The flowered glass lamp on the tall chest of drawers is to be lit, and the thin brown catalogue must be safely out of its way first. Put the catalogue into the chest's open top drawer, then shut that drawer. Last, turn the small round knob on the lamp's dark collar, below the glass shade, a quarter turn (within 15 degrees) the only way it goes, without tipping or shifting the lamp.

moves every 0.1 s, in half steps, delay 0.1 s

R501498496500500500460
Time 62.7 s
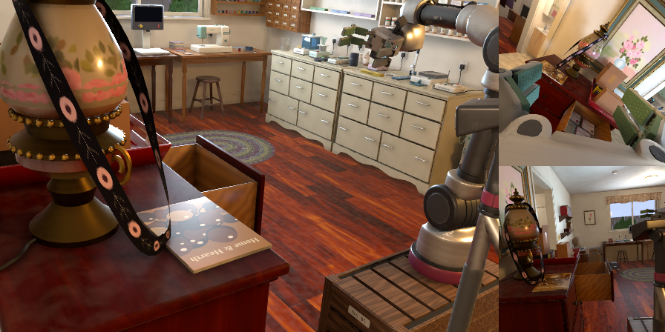C521 R572538575426510434435468569112

R493502490504496501460
R480506476508492500460
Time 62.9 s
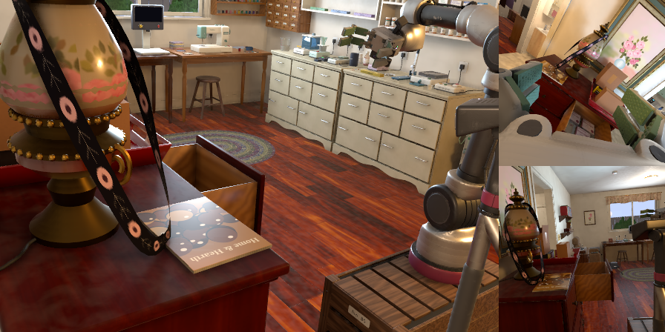C521 R572539574426510433434467568112

R467514462513488498500
R458520451516486496460
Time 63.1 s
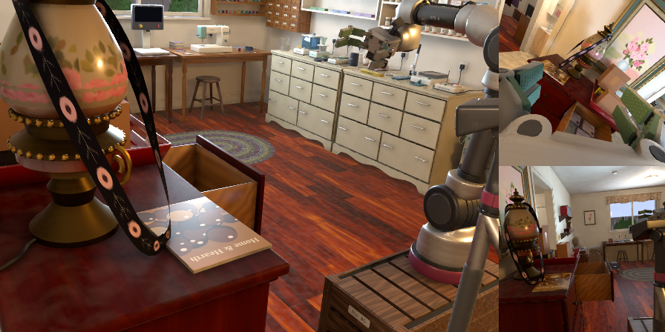C521 R568540570430514430431464563091

R446526443520482497460
R435532436521480498460
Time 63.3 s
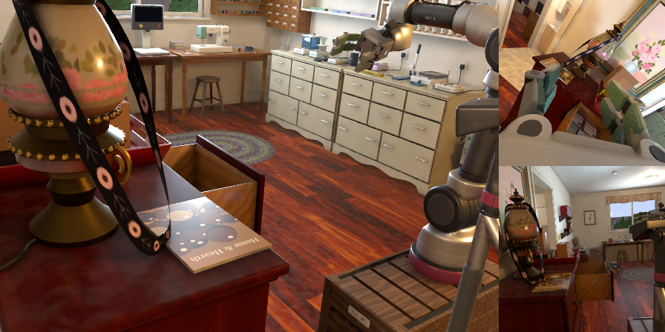C521 R562543565434519427427461556072

R429536428523480498460
R428538423525480499460
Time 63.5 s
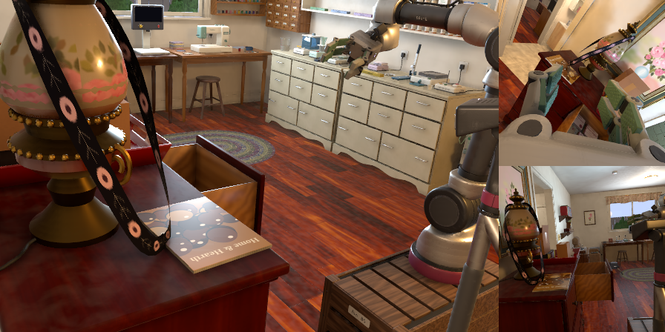C521 R555547557440525424422457547046

R428540423527480499460
R428540423527482499472
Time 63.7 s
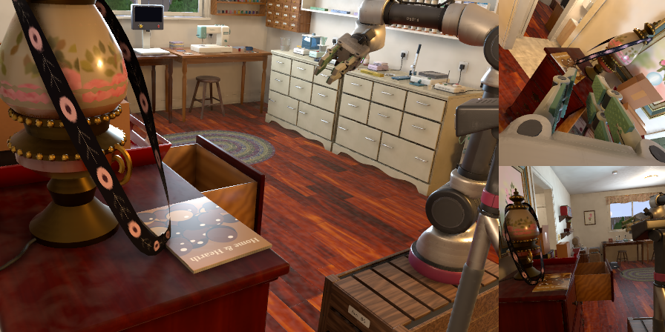C521 R547552549447533422419453536015

R429540421527484501500
R429538421526486503500
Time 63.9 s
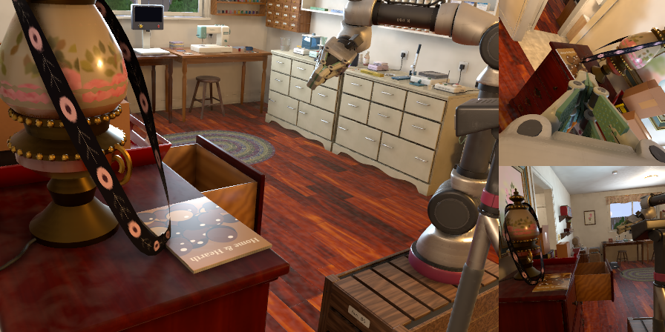C521 R539556541452540422417450526000

R428540423526486503500
R431538422528486504500
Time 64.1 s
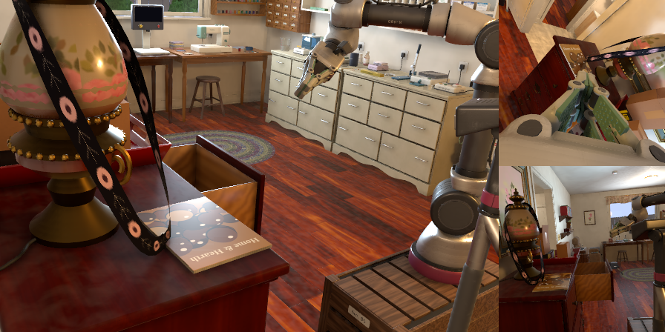C521 R531561533456547424417447516000

R429538421529488506500
R429538421529490508500
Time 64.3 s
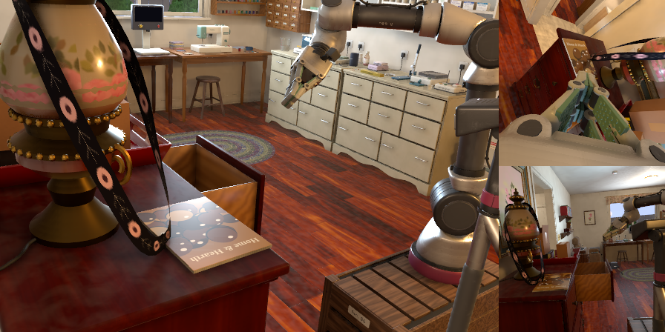C521 R523565525459554427417445506000

R428538423526490510500
R428538423526490510500
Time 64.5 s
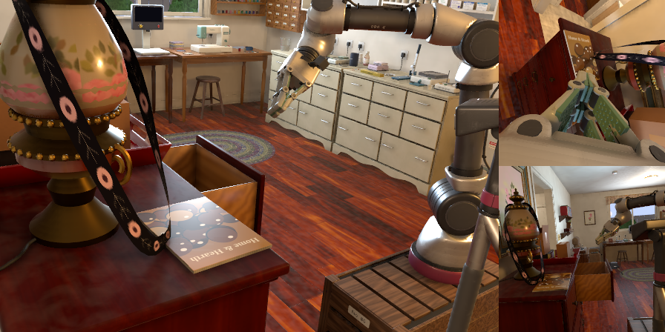C521 R515570516460560431419442497000

R426536423526490512500
R427536421525492513500
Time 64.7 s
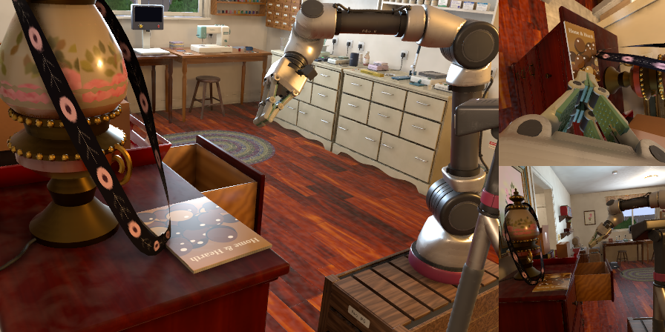C521 R507574508461565435421440488000

R429536421525492515500
R431538422525492515500
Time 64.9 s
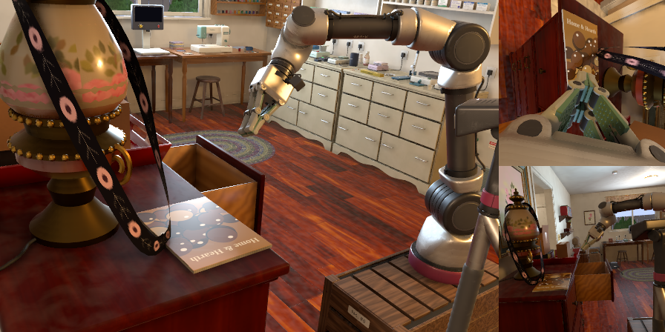C521 R499578500459569440424438480000

R430538424522492517500
R431538422522492517500
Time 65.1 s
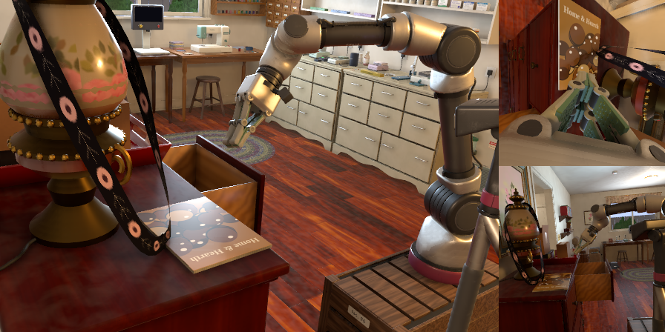C521 R492582492458572444429436472000

R436538426522492519500
R441536429520492518500
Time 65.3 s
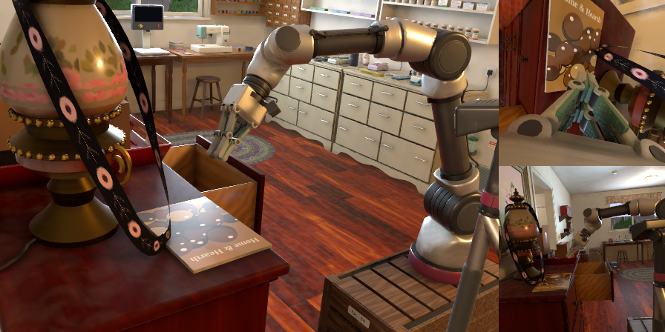C521 R486586485456573448432435466000

R451532438518492518500
R459528449516494515500
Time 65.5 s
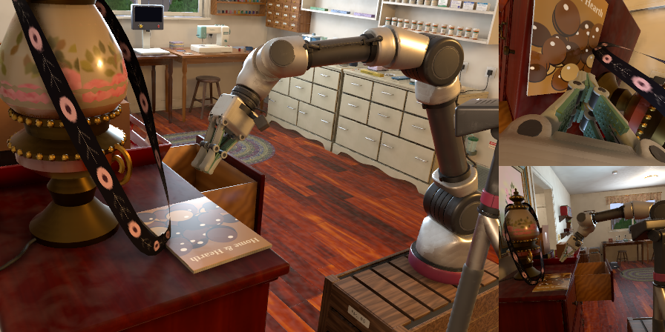C521 R480590478453574452437434459000

R471520465511496512500
R483514480507498506500
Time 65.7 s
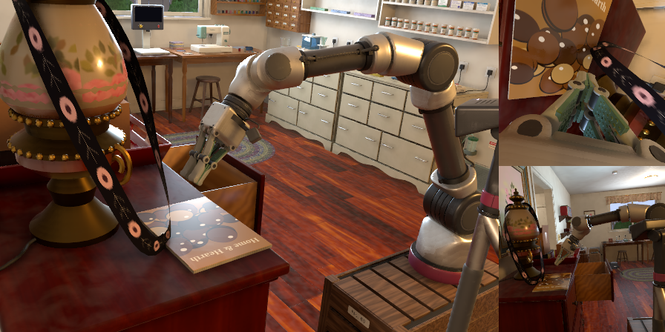C521 R475594473451575455442434453000

R494504492503500503500
R499500498
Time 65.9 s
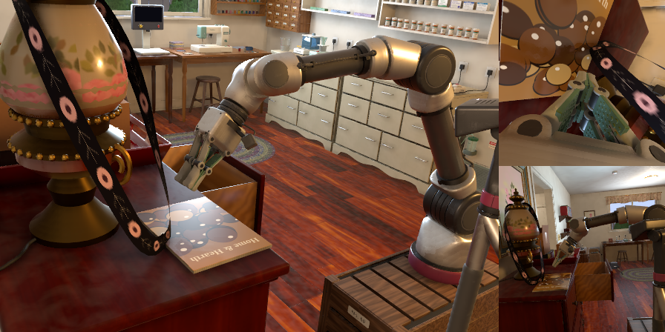C521 R473594471450575456443434452000

hold
hold
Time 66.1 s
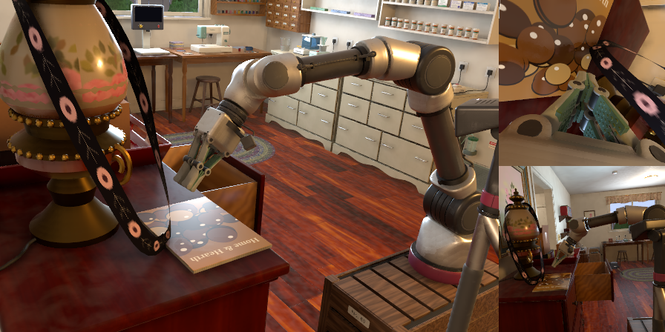C521 R473595471450575457443434452000

hold
hold
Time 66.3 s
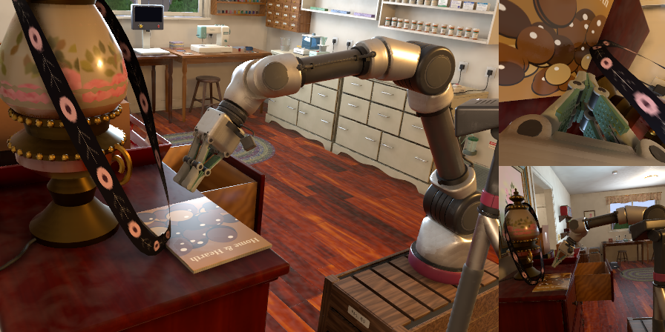C521 R473595471450575457443434452000

R504496499
R506494500
